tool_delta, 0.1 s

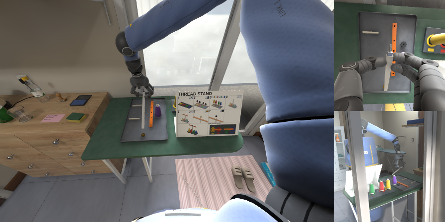R -159 447 640, 3 97 26, 100 -3 2, 9, tips 0 -17 158, 15 14 159, -15 14 160. Base. Camera 637, 0 68 73, 100 0 0

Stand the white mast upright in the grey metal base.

R517549479497514503491t500525483i500480487m500478487 B500500500
